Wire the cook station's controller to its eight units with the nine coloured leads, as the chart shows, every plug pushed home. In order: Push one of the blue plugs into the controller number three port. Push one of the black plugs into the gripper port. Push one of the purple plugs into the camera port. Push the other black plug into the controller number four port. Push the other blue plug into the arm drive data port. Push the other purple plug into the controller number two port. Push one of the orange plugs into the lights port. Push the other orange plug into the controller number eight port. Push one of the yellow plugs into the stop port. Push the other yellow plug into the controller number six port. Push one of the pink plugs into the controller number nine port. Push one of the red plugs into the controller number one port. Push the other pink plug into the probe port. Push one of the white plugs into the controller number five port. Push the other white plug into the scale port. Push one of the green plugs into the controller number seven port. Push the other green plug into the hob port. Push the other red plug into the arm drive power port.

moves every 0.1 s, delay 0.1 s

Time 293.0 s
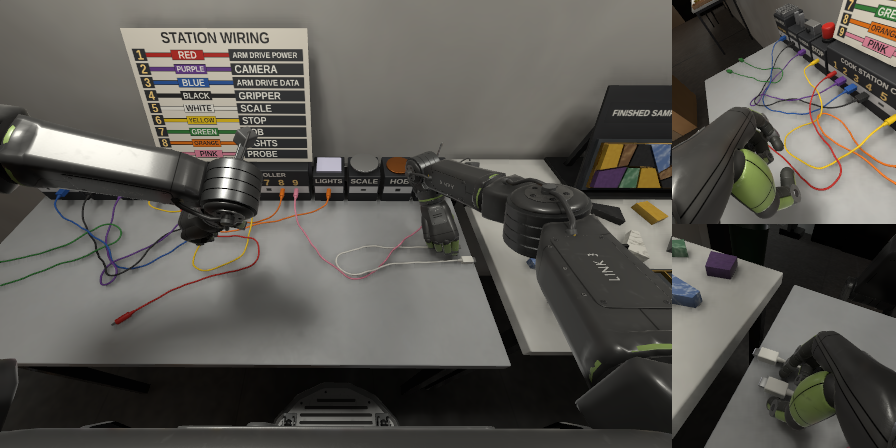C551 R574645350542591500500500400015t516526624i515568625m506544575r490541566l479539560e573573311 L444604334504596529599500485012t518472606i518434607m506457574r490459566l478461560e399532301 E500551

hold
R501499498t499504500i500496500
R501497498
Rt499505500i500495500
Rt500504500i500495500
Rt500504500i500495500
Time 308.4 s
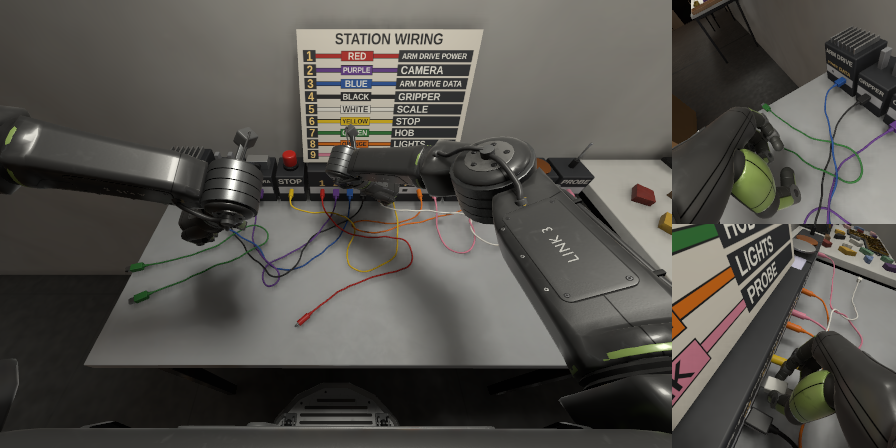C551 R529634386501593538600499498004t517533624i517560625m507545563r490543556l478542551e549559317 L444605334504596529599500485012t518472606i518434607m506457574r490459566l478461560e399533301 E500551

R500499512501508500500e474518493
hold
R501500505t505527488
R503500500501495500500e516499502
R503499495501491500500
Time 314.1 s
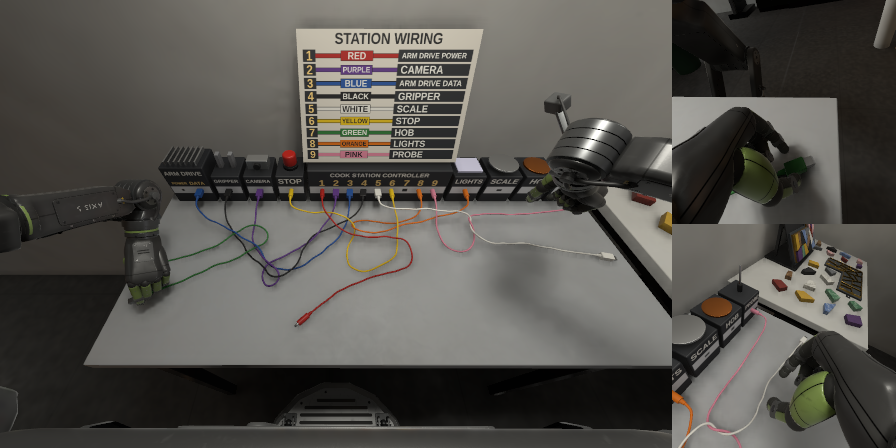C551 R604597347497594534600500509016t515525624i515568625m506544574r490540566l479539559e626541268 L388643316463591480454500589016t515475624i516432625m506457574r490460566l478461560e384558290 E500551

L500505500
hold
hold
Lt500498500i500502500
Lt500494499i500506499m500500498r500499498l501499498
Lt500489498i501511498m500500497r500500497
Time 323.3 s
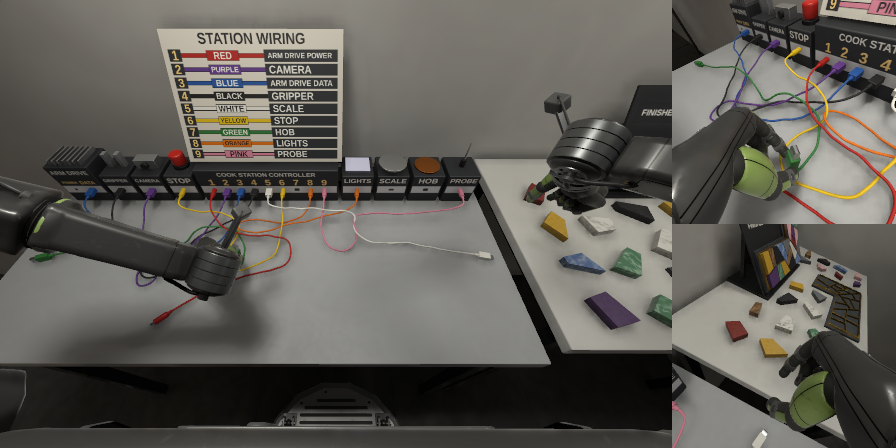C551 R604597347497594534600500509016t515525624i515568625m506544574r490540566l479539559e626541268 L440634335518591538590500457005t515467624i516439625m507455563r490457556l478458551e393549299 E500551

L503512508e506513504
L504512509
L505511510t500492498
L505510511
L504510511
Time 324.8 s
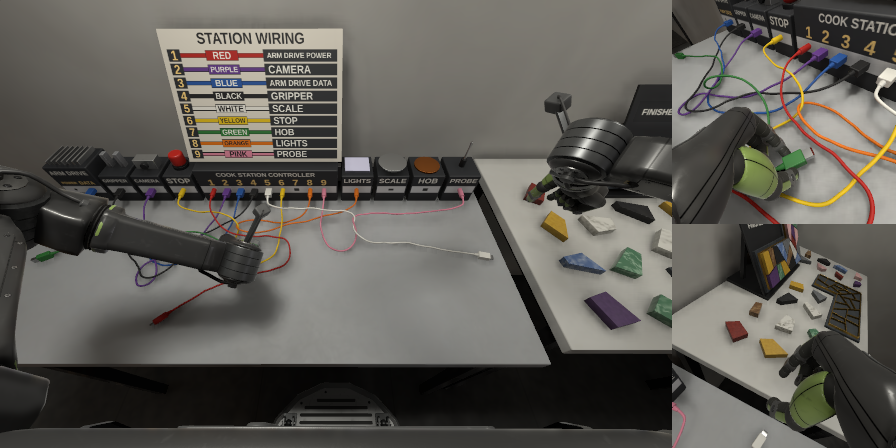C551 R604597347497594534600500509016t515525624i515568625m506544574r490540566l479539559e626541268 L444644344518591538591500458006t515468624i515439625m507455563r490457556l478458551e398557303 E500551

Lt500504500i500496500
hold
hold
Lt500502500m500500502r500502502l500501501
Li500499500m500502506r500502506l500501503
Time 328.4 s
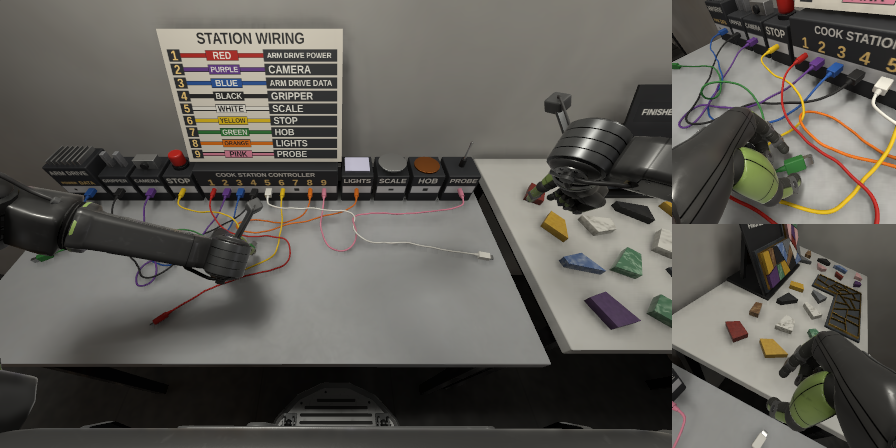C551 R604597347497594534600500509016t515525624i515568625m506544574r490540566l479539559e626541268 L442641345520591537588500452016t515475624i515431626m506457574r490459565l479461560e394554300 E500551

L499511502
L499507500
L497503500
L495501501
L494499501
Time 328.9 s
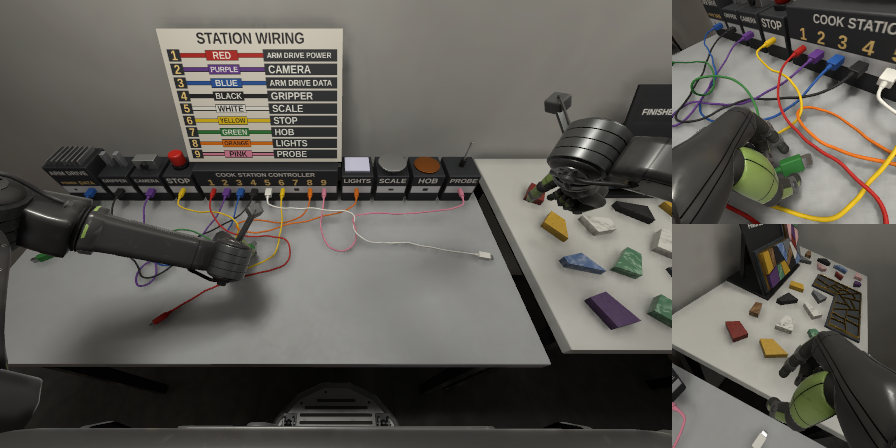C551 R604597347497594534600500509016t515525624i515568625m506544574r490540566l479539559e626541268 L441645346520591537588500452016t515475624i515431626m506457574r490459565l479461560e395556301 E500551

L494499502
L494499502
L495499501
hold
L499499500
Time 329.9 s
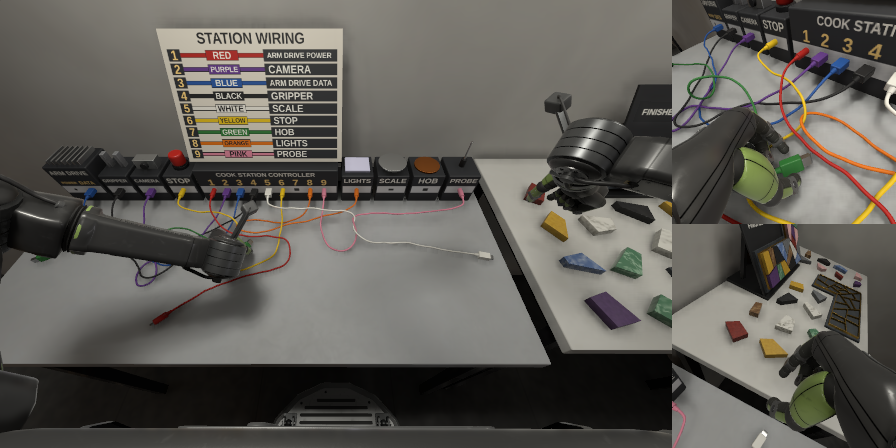C551 R604597347497594534600500509016t515525624i515568625m506544574r490540566l479539559e626541268 L438645348520591537588500452016t515475624i515432626m506457574r490459565l479461560e394555300 E500551

hold
hold
L501491498t500495501i500507500
L502484497500501500500t500489500i501512500
L502483497t500489500i500507500
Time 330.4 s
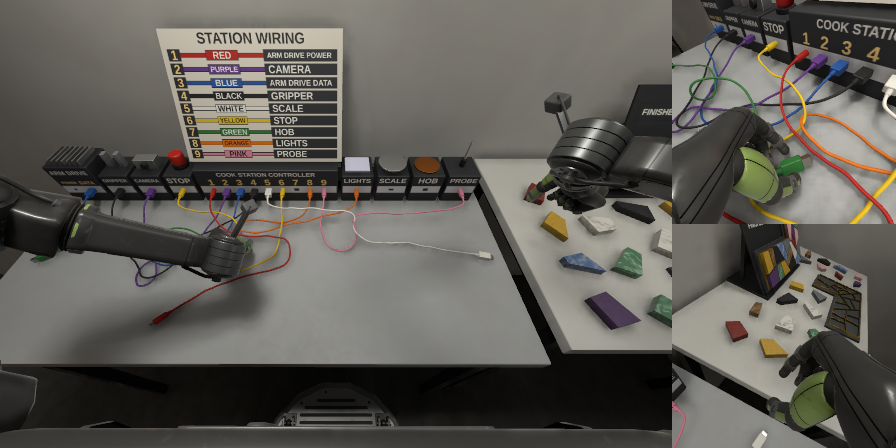C551 R604597347497594534600500509016t515525624i515568625m506544574r490540566l479539559e626541268 L439643347520591537587500452012t515472625i515435626m506457574r490459565l479461560e393555299 E500551

L502486496500502500500t500495500i501506500e494496495
L504491496t500501500e494503495
L505496496t500497499i501508498m500500499l500500499e498507498
L503500498t500498500i500501500m500499500l500501500
L501501498l500500501
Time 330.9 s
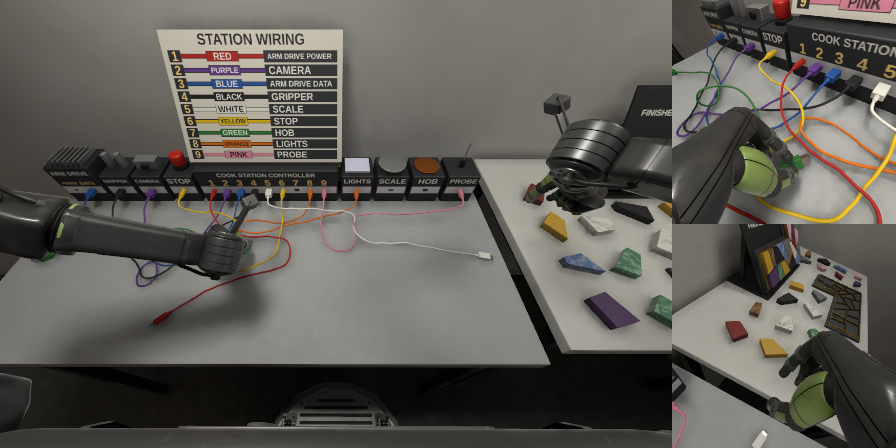C551 R604598347497594534600500509016t515525624i515568625m506544574r490540566l479539559e626541268 L441638346521591536586500450000t515464624i517446625m506457574r490459565l479461559e391554298 E500551

L500500499m500500501l500500501
Li500499500
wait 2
L499501499
L499503499
L498503500
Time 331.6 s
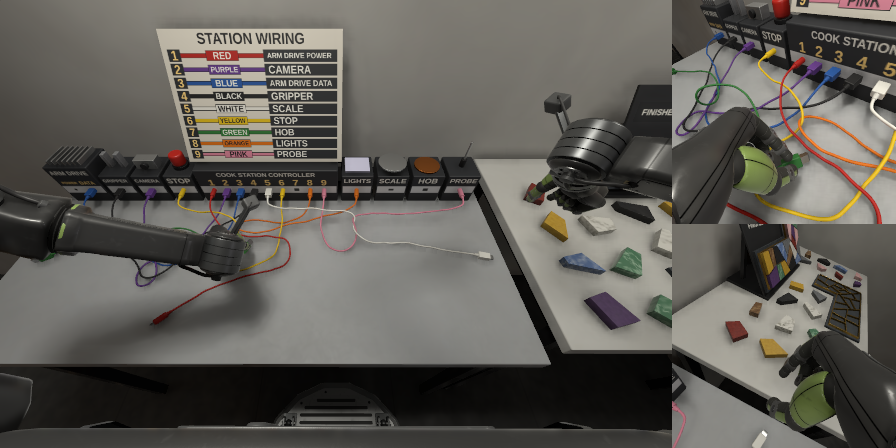C551 R604598347497594534600500509016t515525624i515568625m506544574r490540566l479539559e626541268 L441639346521591536586500450000t515463624i516444626m506456575r490459566l479461560e391555298 E500551

L498502500
L497501501
L495500501
L494500501
L495501501
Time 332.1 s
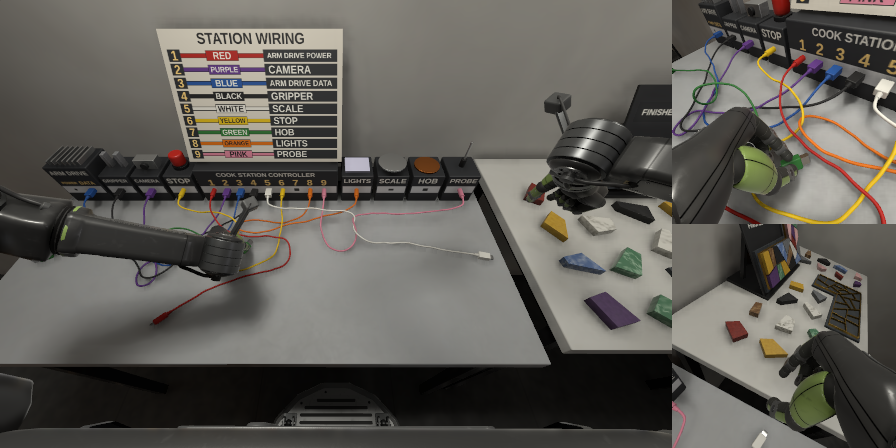C551 R604598347497594534600500509016t515525624i515568625m506544574r490540566l479539559e626541268 L440640346521591536586500450000t515463624i516444626m506456575r490459566l479461560e391555297 E500551

L496501502
L495502502
L495503501
L496503501
L497501500
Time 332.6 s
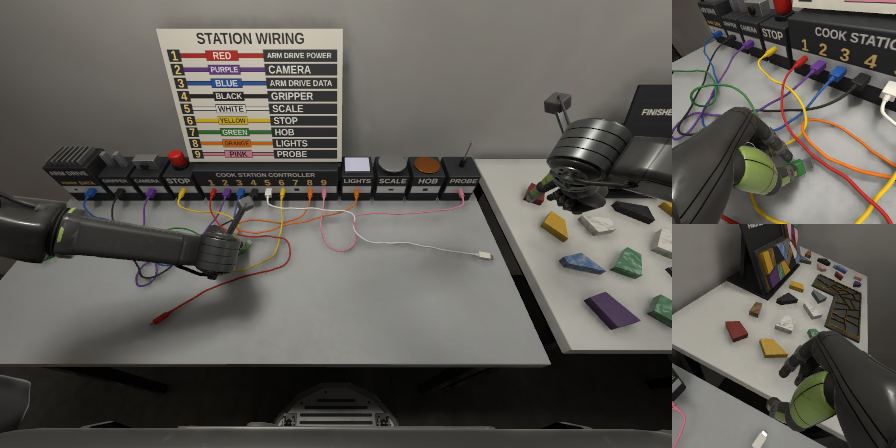C551 R604598347497594534600500509016t515525624i515568625m506544574r490540566l479539559e626541268 L437642348521591536586500450000t515463624i516444626m506456575r490459566l479461560e390556296 E500551

hold
hold
hold
Lt499499500
hold
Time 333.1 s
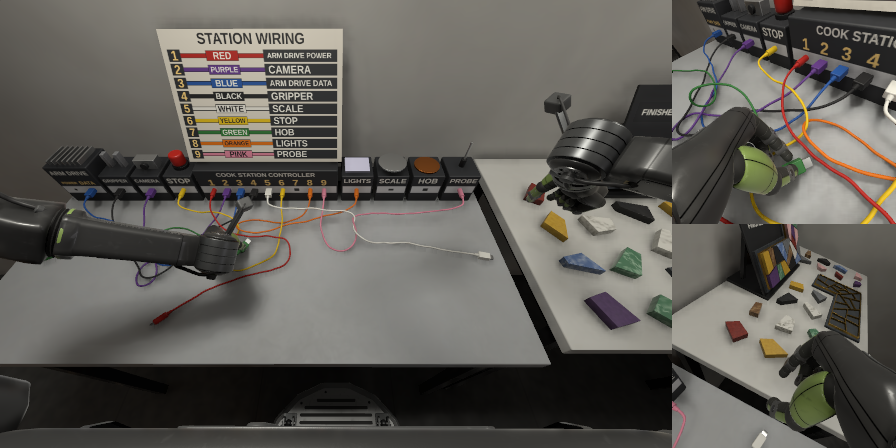C551 R604598347497594534600500509016t515525624i515568625m506544574r490540566l479539559e626541268 L437642348521591536586500450000t516463625i516444626m506456575r490459566l479461560e390556296 E500551

hold
hold
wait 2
L499500500
L498500501
L497501501t499500499
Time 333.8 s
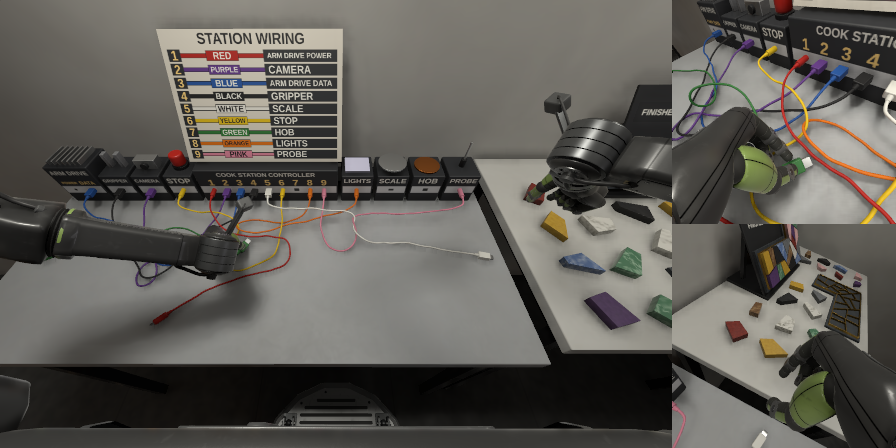C551 R604598347497594534600500509016t515525624i515568625m506544574r490540566l479539559e626541268 L437642348521591536586500450000t515462625i516444626m506456575r490459566l479461560e390556296 E500551

L496501501
L496502500
L496502500
Lt498499500
hold
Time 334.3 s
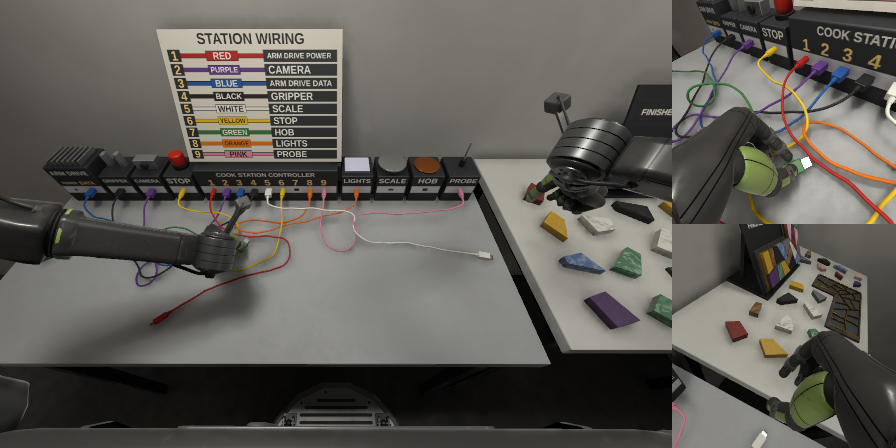C551 R604598348497594534600500509016t515525624i515568625m506544574r490540566l479539559e626541268 L435642349521591536586500450000t516463624i516444626m506456575r490459566l479461560e389556296 E500551

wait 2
Lt498502501
hold
Lt497502501
hold
Lt497503501
hold
L499502499499501498500t497503500
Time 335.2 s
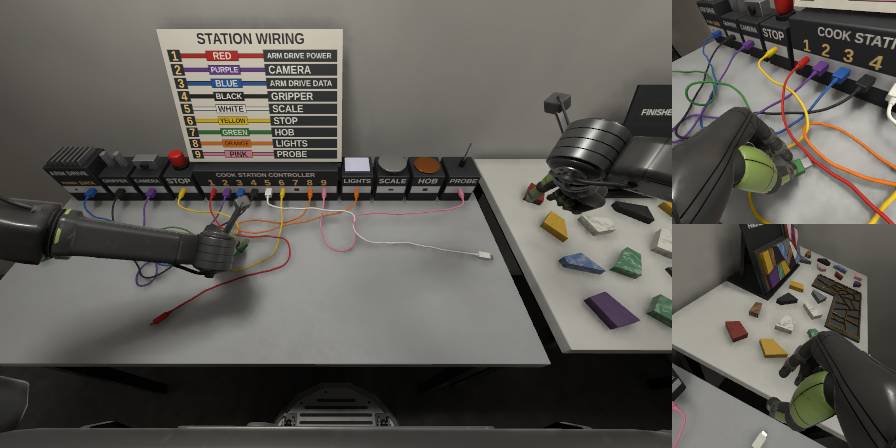C551 R604598348497594534600500509016t515525624i515568625m506544574r490540566l479539559e626541268 L435642349521591536586500450000t515461624i516444626m506456575r490459566l479461560e389556296 E500551

L499502499498502495500
L498502499496504492500t497504500
L497502499494506489500e484498483
L496501500493507488500e484501481
L496499501493507488500
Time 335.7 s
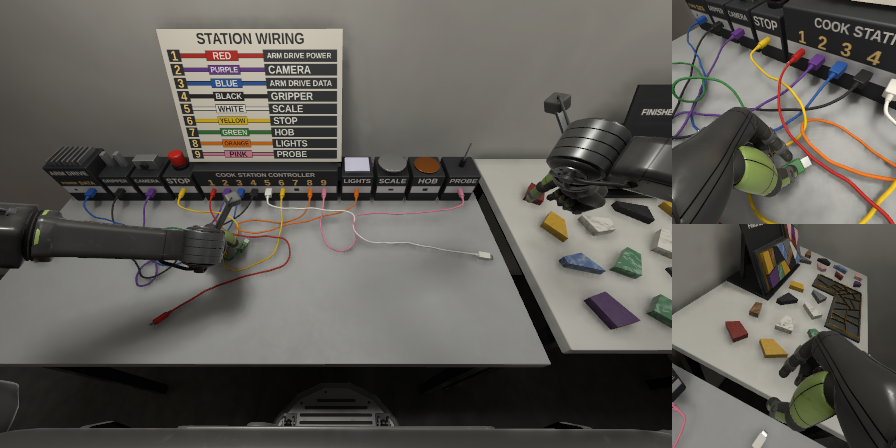C551 R604598347497594534600500509016t515525624i515568625m506544574r490540566l479539559e626541268 L435643349533590529583487445000t515465625i516444626m506456575r490459566l479461560e384555291 E500551

L497498501496505491500
Lt500499500
Lt502498500
L500499499500500500500
Lt502498500
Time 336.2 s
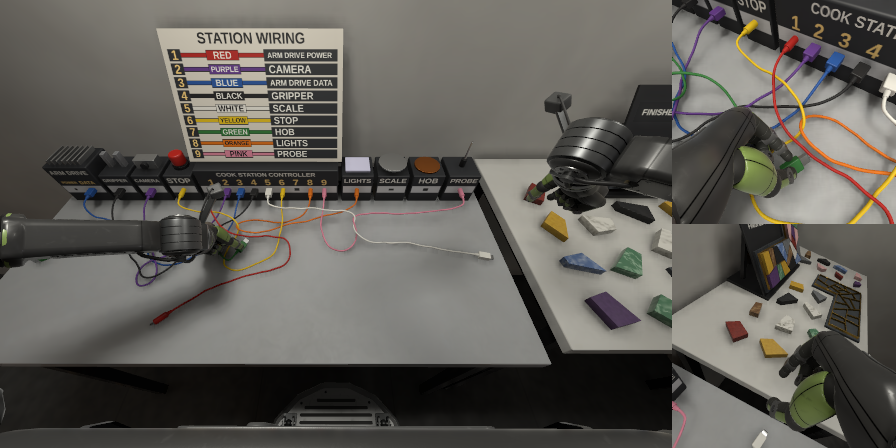C551 R604597347497594534600500509016t515525624i515568625m506544574r490540566l479539559e626541268 L435643349545587520577474441000t513465625i516444626m506456575r490459566l479461560e380554286 E500551

hold
L500496499t501506500i499493500
L500491498501499502500t500506500
L502490497502496506500
L504492496503493511500
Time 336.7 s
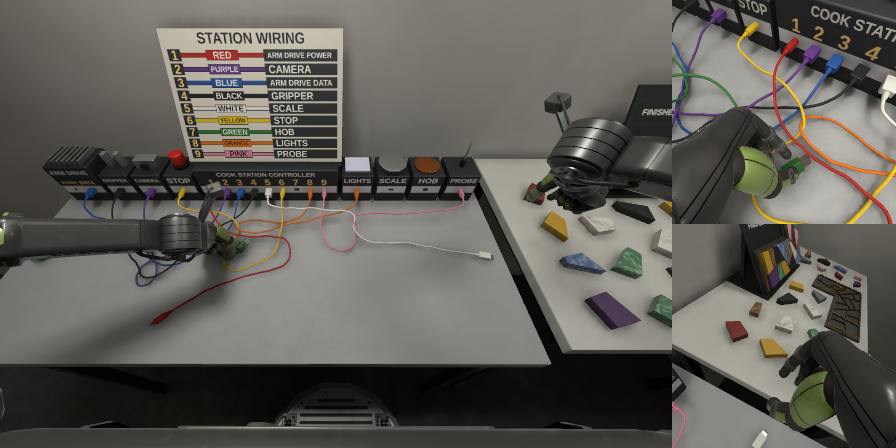C551 R604597347497594534600500509016t515525624i515568625m506544574r490540566l479539559e626541268 L435642349545587521577474442003t515466625i516440626m506456575r490459566l479461560e380553285 E500551

L506494496505492514500
L506496496505492515500
L505498496505492515500
L504499497506493515500
L504500497506495515500
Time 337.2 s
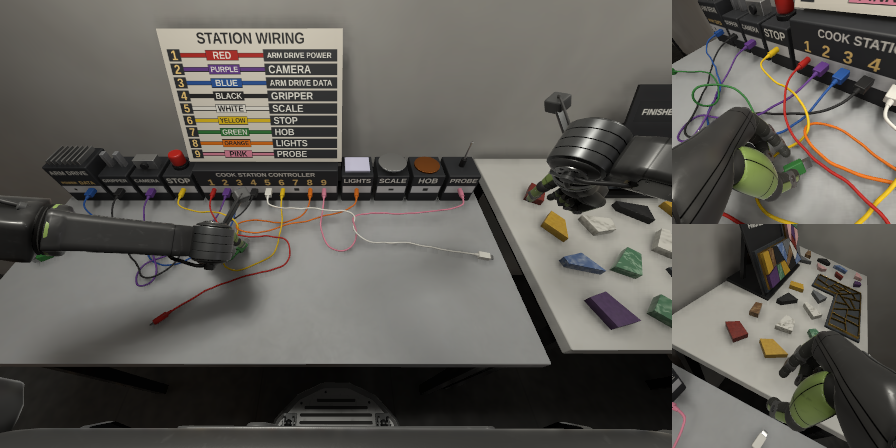C551 R604597347497594534600500509016t515525624i515568625m506544574r490540566l479539559e626541268 L436639348519592533588500452008t515469625i516437626m506456575r490459566l479461560e389555296 E500551

L504501497505496515500
L503502497505497515500
L503502497506499515500
L503502497506499515500
L502503498506499514500
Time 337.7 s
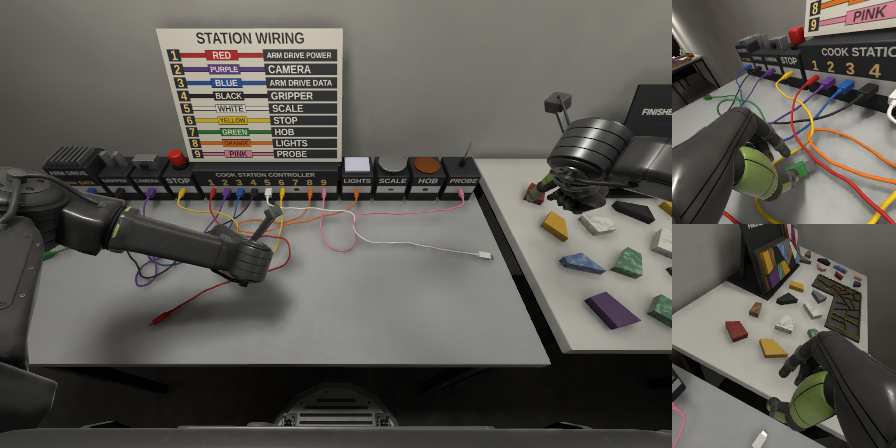C551 R604597347497594534600500509016t515525624i515568625m506544574r490540566l479539559e626541268 L438639347491589544586529459008t515469625i516437626m506456575r490459566l479461560e403561305 E500551

L502503498505500512500
L501502498505500510500
L500501498503500506500
L500500498501500502500
L499499499
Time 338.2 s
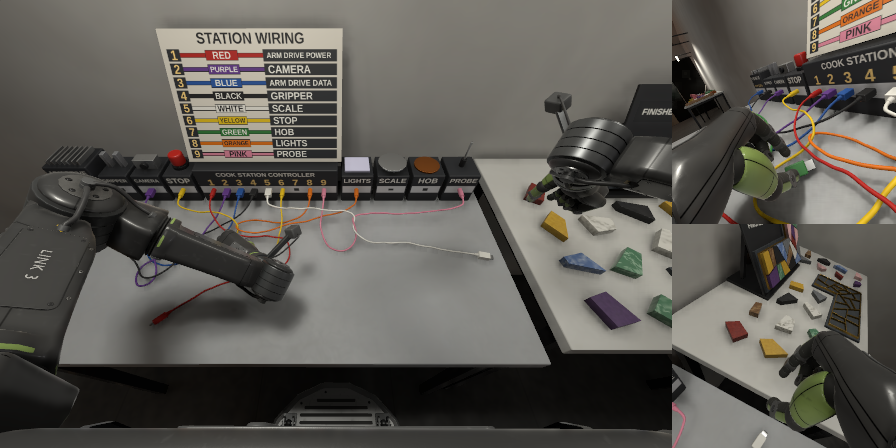C551 R604597347497594534600500509016t515525624i515568625m506544574r490540566l479539559e626541268 L438640347473581552579549463008t515469625i516437626m506456575r490459566l479461560e412567309 E500551

hold
hold
L499502499
L498505499
L498506499
L499505499
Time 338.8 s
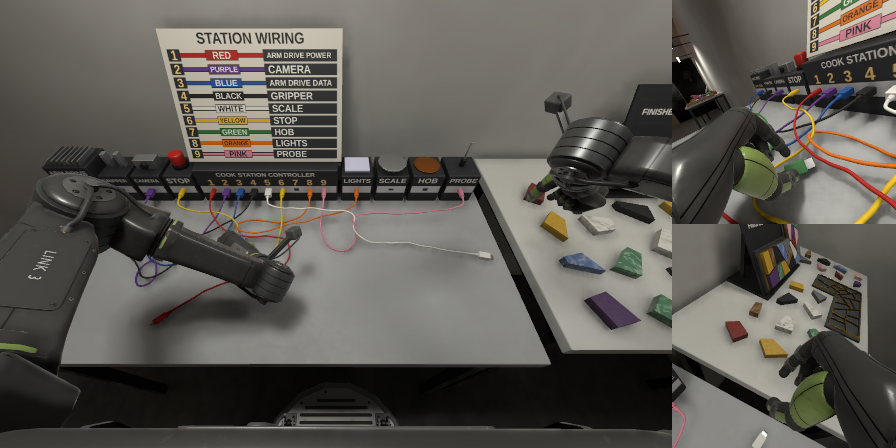C551 R604597347497594534600500509016t515525624i515568625m506544574r490540566l479539559e626541268 L438641347473581552579550463008t515469625i516437626m506456575r490459566l479461560e413567310 E500551

L499504499
L499503499
hold
hold
L499500500
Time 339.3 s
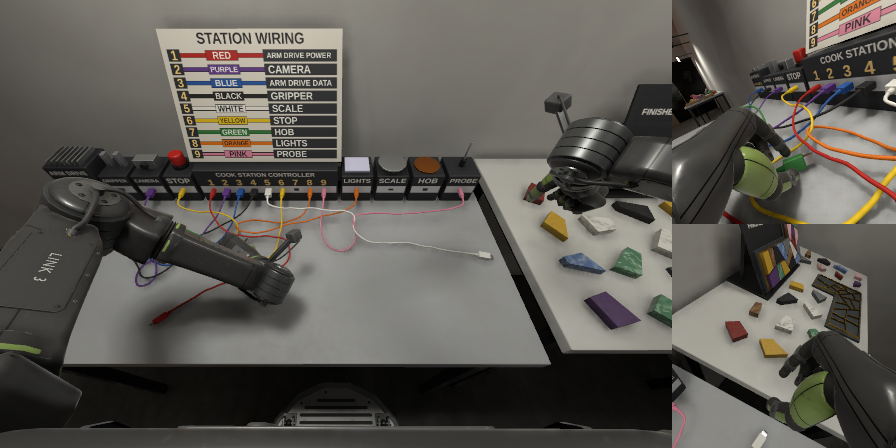C551 R604597347497594534600500509016t515525624i515568625m506544574r490540566l479539559e626541268 L438643347473581552579550463007t515468624i516437626m506456575r490459566l479461560e413569309 E500551

Lt500502500
hold
hold
Lt500503501
hold
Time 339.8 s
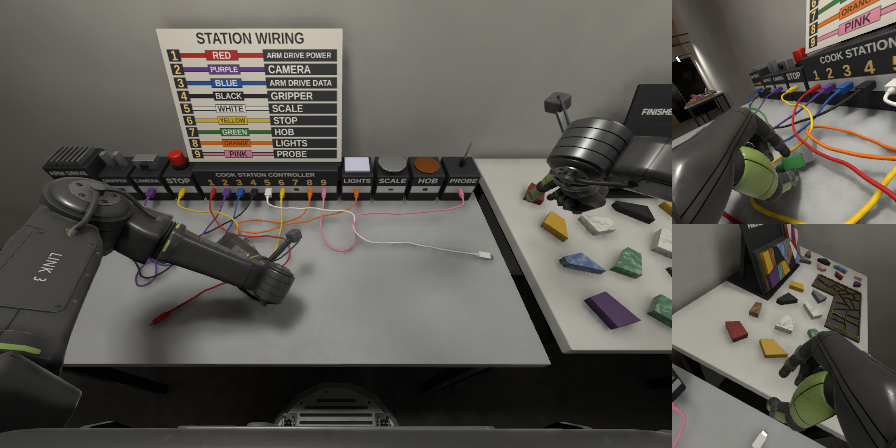C551 R604597347497594534600500509016t515525624i515568625m506544574r490540566l479539559e626541268 L438643347473581552579549463007t515468624i516437626m506456575r490459566l479461560e413569310 E500551

Lt500498501i501506500
Lt500496500i500506500
Lt500495500i500503500
Lt500497499i500505498m500500499l500500499
Lt500497499i501506498m500500497r500500498l500500498
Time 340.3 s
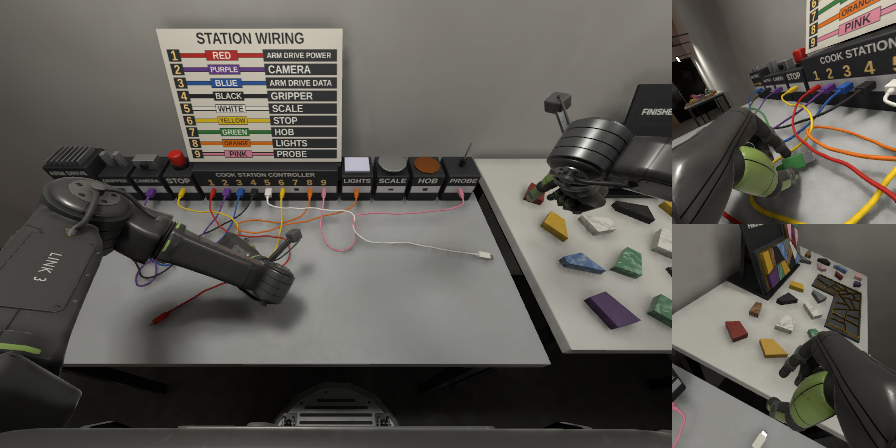C551 R604597347497594534600500509016t515525624i515568625m506544574r490540566l479539559e626541268 L438643347473581552579550463004t515467625i515439627m506457575r490459566l479461560e413569310 E500551

Lr500500497l501500497
Lt500497499m500500497
L498501500499500495500m500500497r500500498l500499498
L496501500497501489500
L495501501495501485500
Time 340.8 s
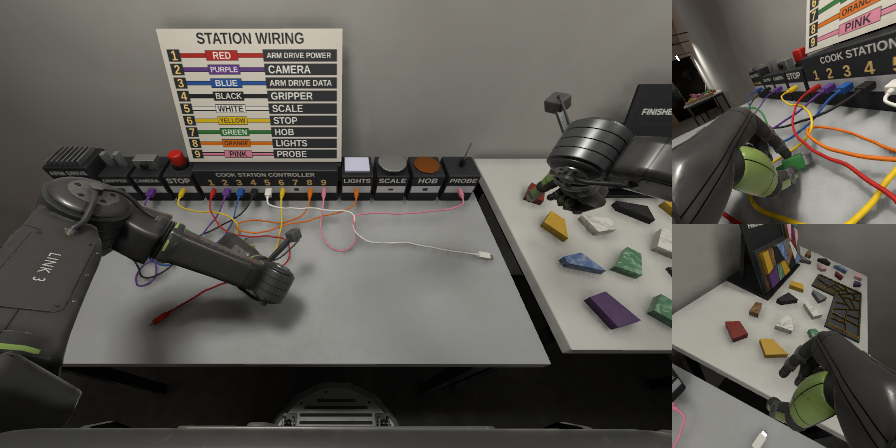C551 R604597347497594534600500509016t515525624i515568625m506544574r490540566l479539559e626541268 L438643347475582552580548463003t515466624i516440626m506456571r490459563l479461557e412568309 E500551

L494502501494501483500
L494503501494501482500
L494504501494501481500
L494504501494501483500
L495504501495501485500
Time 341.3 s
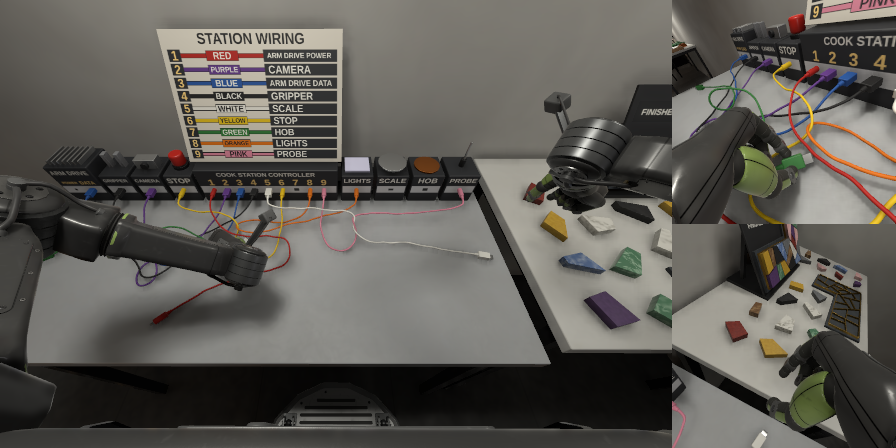C551 R604597348497594534600500509016t515525624i515568625m506544574r490540566l479539559e626541269 L436644348502590543589518459002t516465624i516440626m506456570r490459562l479460556e398561303 E500551

L497504500497501489500
L498504499498500493500
L500504499498500496500
hold
hold
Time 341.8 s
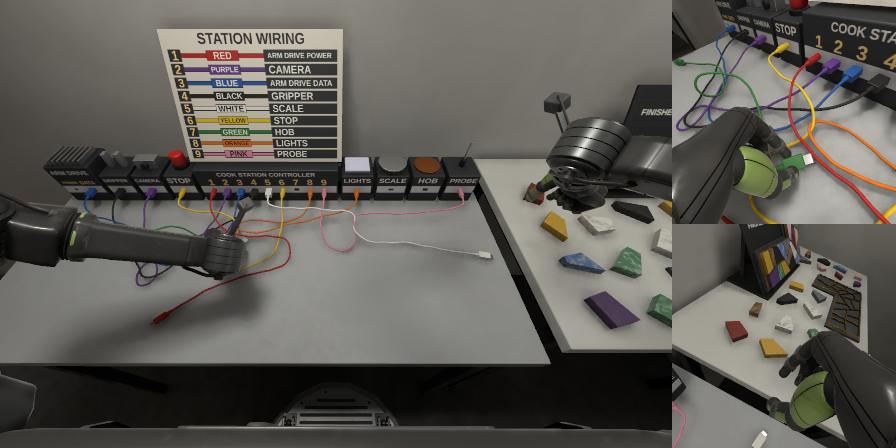C551 R604597348497594534600500509016t515525624i515568625m506544574r490540566l479539559e626541269 L435644348517591539591501458003t516466624i516440626m506456570r490459562l479460556e391559297 E500551

L500502499i500504499
L500501499499500499500t500499500i500502500
L500500499497500494500t500501500i500499500
L500499498495500488500t500503500i500497500
L499499499493500484500t500505500i500496500e484490485
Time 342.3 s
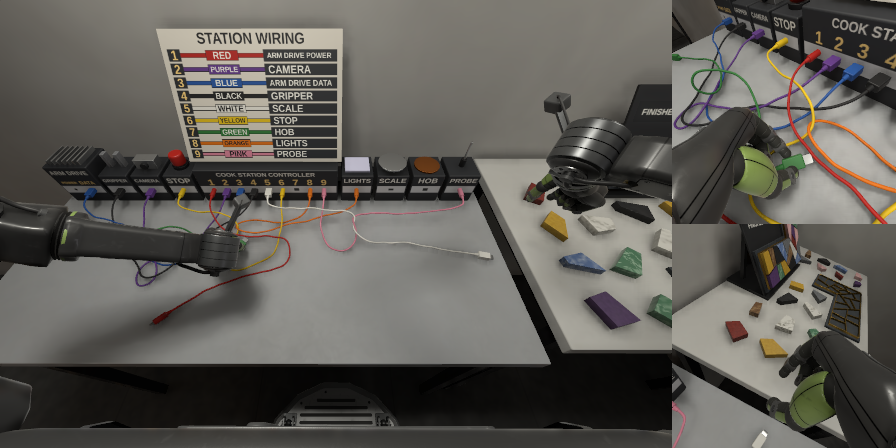C551 R604597348497594534600500509016t515525624i515568625m506544574r490540566l479539559e626541268 L435644348523591535590494458004t516466624i516439626m506456570r490459562l479460556e389558296 E500551

L498499499493501483500
L497498500493501484500t500501500
L497498500494500485500t500501500m500500502r500500502l500500501
L498498501495500487500l500500502
L498499500496500491500i499500499m500500503l500501502
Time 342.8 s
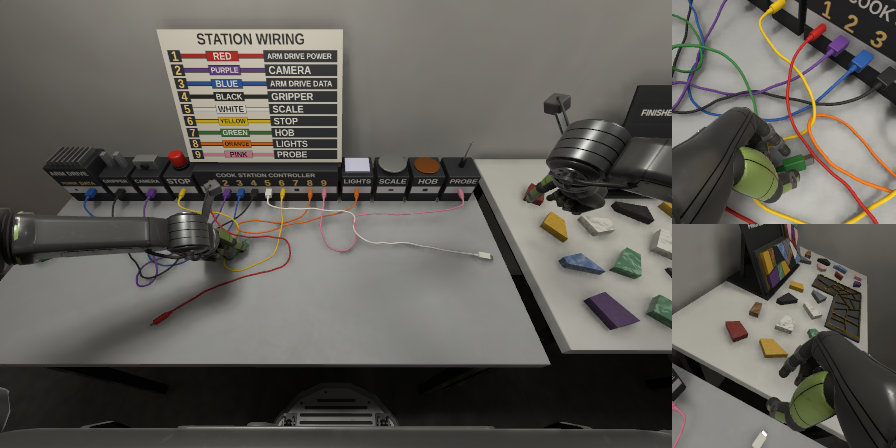C551 R604598347497594534600500509016t515525624i515568625m506544574r490540566l479539559e626541268 L436644348549584524584463461009t516470624i516435626m506456571r491460563l478460557e382555287 E500551

R500499499 L499498500498500495500r500500502l500500502
Lm500500502
Lr500500502l501500501
Lm500500501
Lt500496500i501504500
L500500499
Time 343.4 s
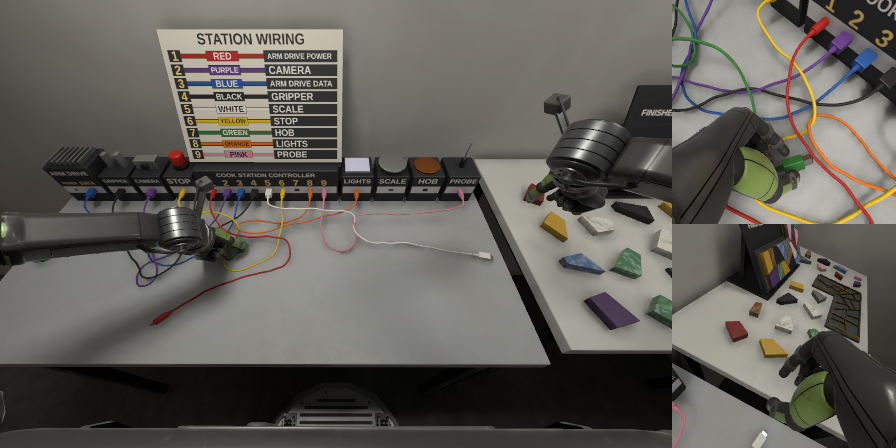C551 R604598347497594534600500509016t515525624i515568625m506544574r490540566l479539559e626541268 L436644348554582521581456462010t515470624i515435625m506456574r491460566l479461559e380555285 E500551

L501501498i500505500
L501501498t499497500i500504500
L501500499t499497500i500505500
L500500499t499502500i500503500
L500500499t500494498i501507498r499500499
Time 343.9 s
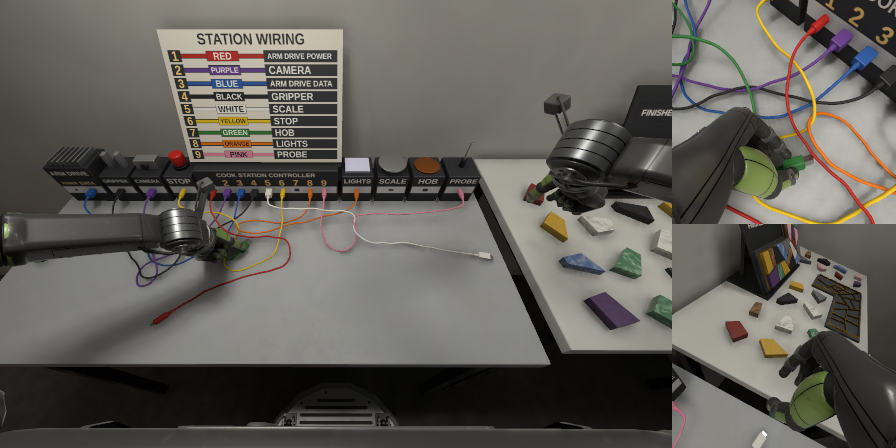C551 R604598347497594534600500509016t515525624i515568625m506544574r490540566l479539559e626541268 L436644348554582521581456462003t515467624i516441626m506456574r491460566l479461559e380555285 E500551

Lt501486496i502513495m500500497r499500497l500500497
Lt502481494i503517493
L500498499m500500497r500500497
L499495498m500500497r500500497l501499498
L496489491500497500500m500500497l501499498
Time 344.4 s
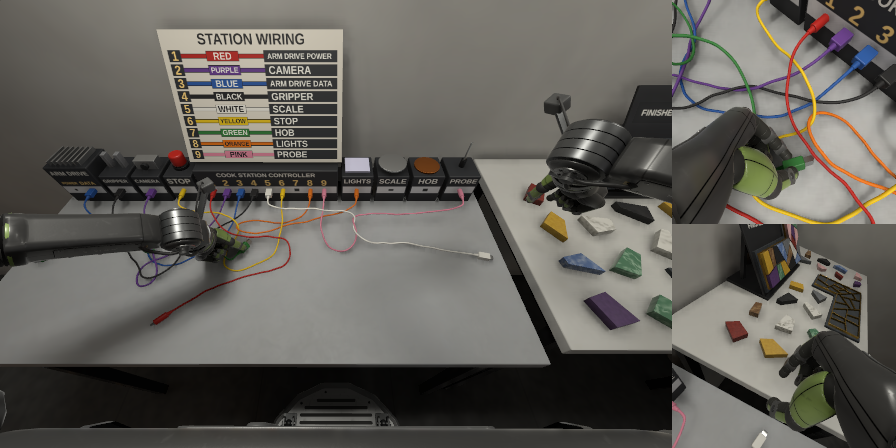C551 R604598347497594534600500509016t515525624i515568625m506544574r490540566l479539559e626541268 L436644347554582521581456462001t515466624i516444625m506456571r490460562l479460557e380555285 E500551

L492484483500494501500m500500497r500500497l500499498
L490479478501489502500
L490475478501484503500m500500497r500499497l500500498
L490475480501481503500
L489478482500480503500m500500497r500499498l500499498
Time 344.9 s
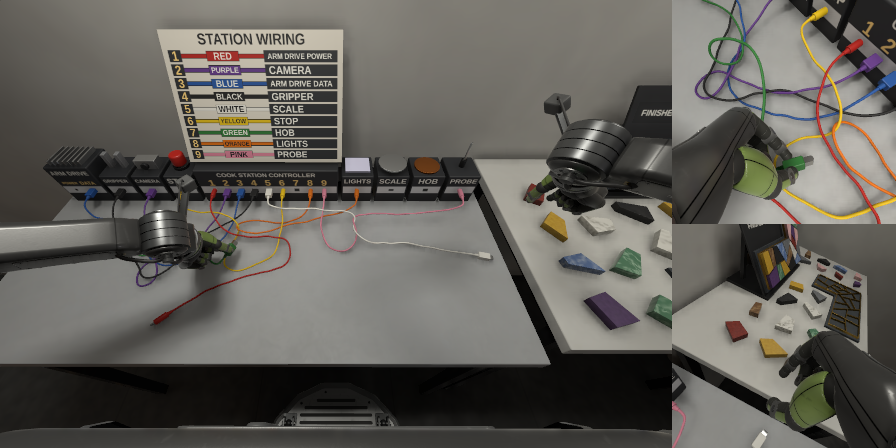C551 R604598347497594534600500509016t515525624i515568625m506544574r490540566l479539559e626541268 L431634339546583532589460478001t515466624i516444625m506456566r490459558l478459553e376553279 E500551

Re500500500 L487483483500480503500e499493498
L484487483500480503500m500499498r500499498l500499498
L481490483499480503500
L480492483499481503500
L480493484499481503500
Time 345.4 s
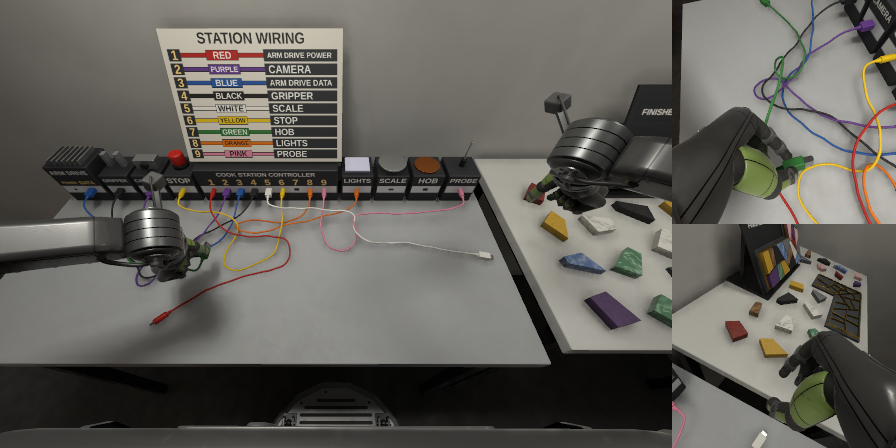C551 R604597347497594534600500509016t515525624i515568625m506544574r490540566l479539559e626541268 L422626331526585546593465512002t515466624i516443625m507455564r490458556l478458551e374550276 E500551

L480493484499480503500
L481493484498480502500
L481493484498481502500
L480493485499481503500
L480493485499481503500
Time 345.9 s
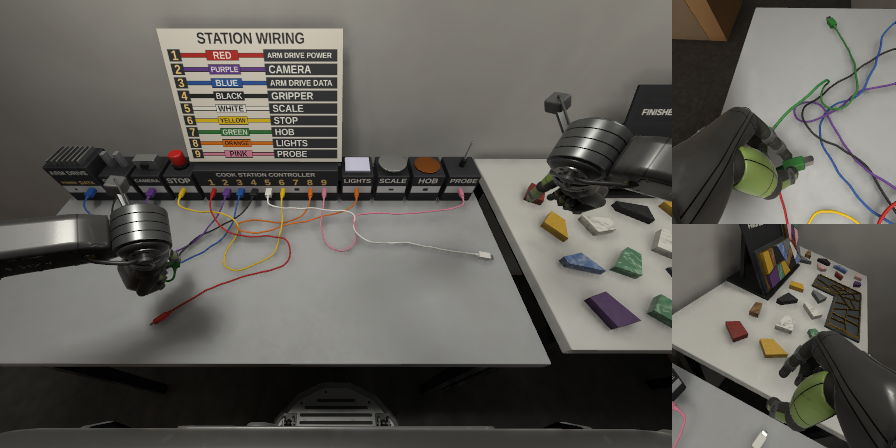C551 R604597347497594534600500509016t515525624i515568625m506544574r490540566l479539559e626541268 L410622323504587550584470546002t515466624i516444625m507455563r490458556l478458551e372550272 E500551

L479494486498481502500
L479496487498481501500
L478500489499481501500
L477504491499481501500
L476506492499481500500e499499493
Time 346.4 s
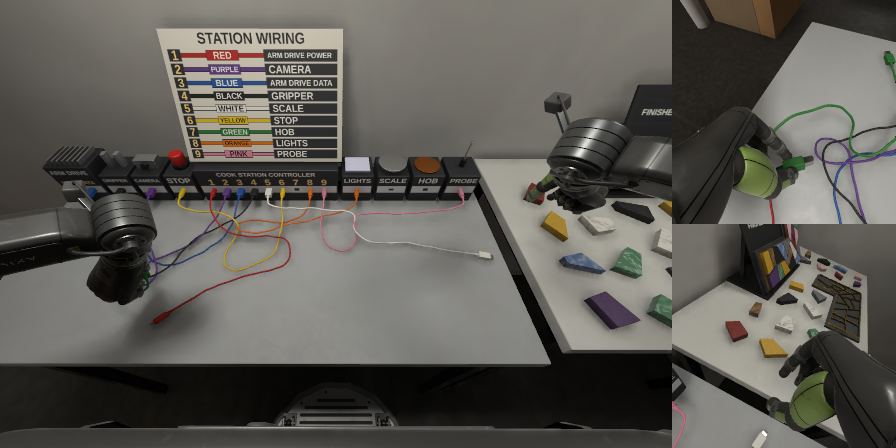C551 R604597348497594534600500509016t515525624i515568625m506544574r490540566l479539559e626541268 L398621316484587546563474573002t515466624i516444625m507455563r490458556l478458551e370550267 E500551

L476508493500481500500
L476508494500481500500
L476508494500482500500
L476508494500482500500
L476508494500482500500
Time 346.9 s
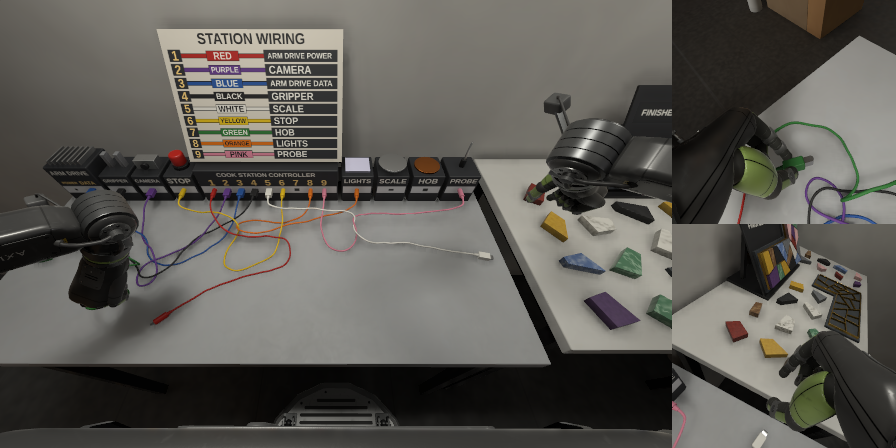C551 R604598348497594534600500509016t515525624i515568625m506544574r490540566l479539559e626541268 L384626313469588537534474590002t515466624i516444625m507455563r490458556l478458551e369551263 E500551

L476508494500482500500
L476508494500482500500
L476509494501482500500
L475510495501482500500
L473512496503483500500
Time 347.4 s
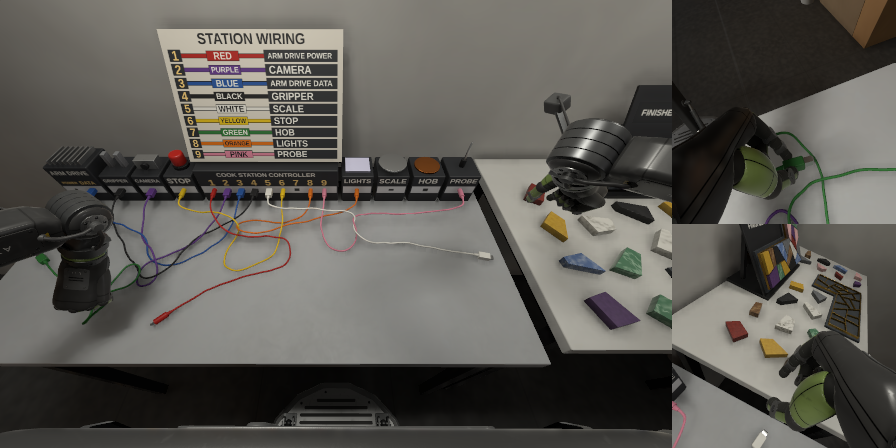C551 R604598348497594534600500509016t515525624i515568625m506544574r490540566l479539559e626541268 L371631309458587525502474596002t515466624i516444625m507455563r490458556l478458551e368552261 E500551

L472515497504484500500
L472519497506486501500
L474521499507489502500
L482518499506493502500
L492513499504497501500
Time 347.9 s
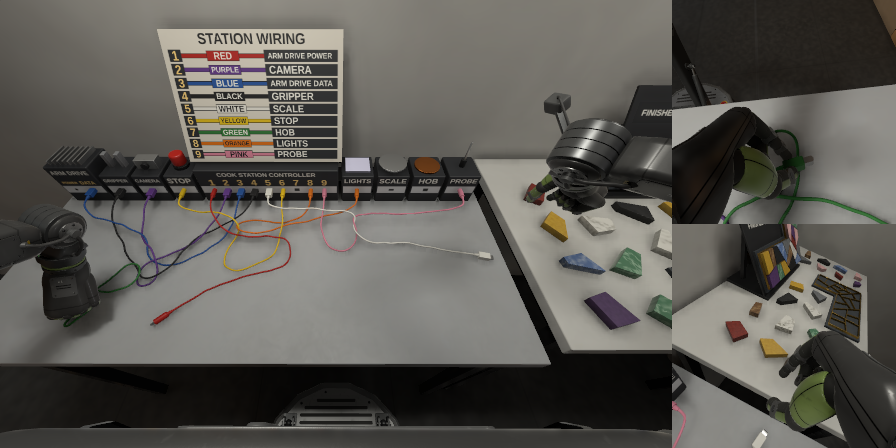C551 R604598348497594534600500509016t515525624i515568625m506544574r490540566l479539559e626541268 L356641309451585520477465591002t515466624i516444625m507455563r490458556l478458551e368555260 E500551

L498506499
hold
hold
hold
hold
L502487499
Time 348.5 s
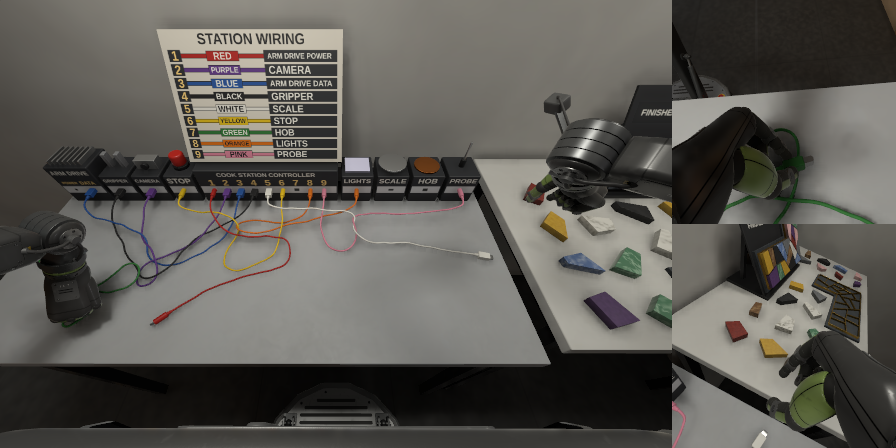C551 R604598348497594534600500509016t515525624i515568625m506544574r490540566l479539559e626541268 L355644309450584522476462590002t515466624i516444625m507455563r490458556l478458551e367555260 E500551

L506473501499500499500
L517464504496500499500
L527461507494500498500e502491511
L534461510493501498500e504491518
L537463511492501498500e507492522
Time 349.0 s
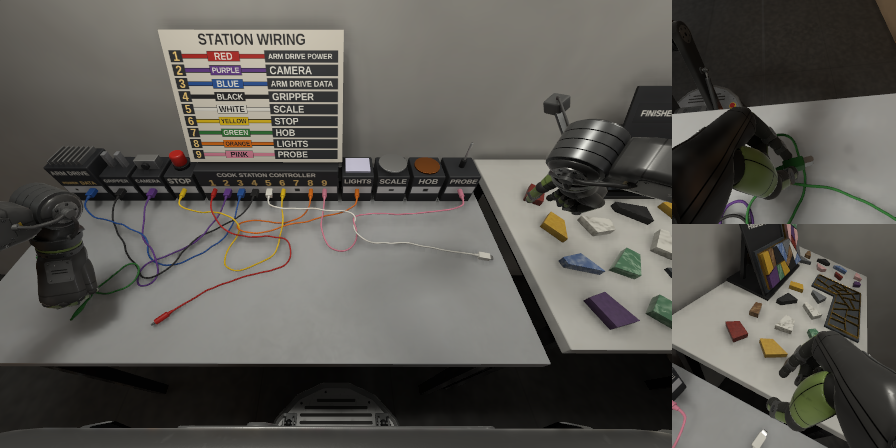C551 R604598348497594534600500509016t515525624i515568625m506544574r490540566l479539559e626541269 L363629311452586517475468592002t515466624i516444625m507455563r490458556l478458551e368553260 E500551

L539466511492501498500e510491525
L540468511492501498500
L542472511493502499500
L544475511494504499500e516488531
L546478511494505498500e520480533
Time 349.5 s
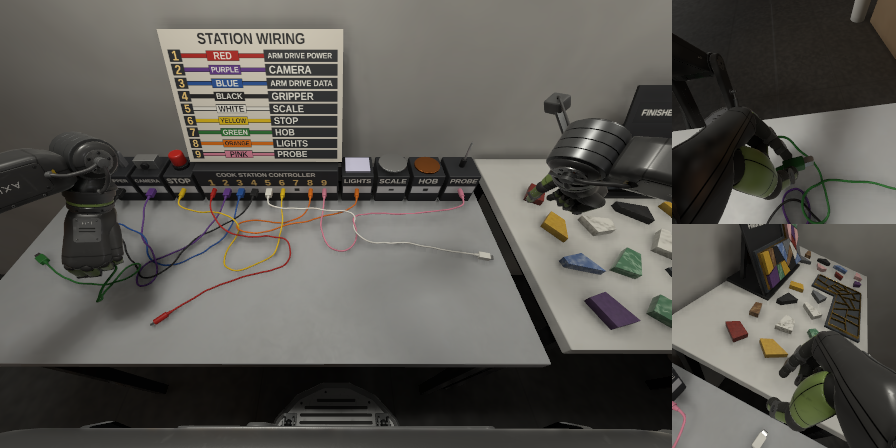C551 R604598347497594534600500509016t515525624i515568625m506544574r490540566l479539559e626541268 L385611317455589507478482596002t515466624i516444625m507455563r490458556l478458551e372548273 E500551

L546479511495505498500e523478533
L547480511495505499500e526478532
L547482510495506499500e529481532
L548485509495507499500e531486531
L549489507495507499500e535485530
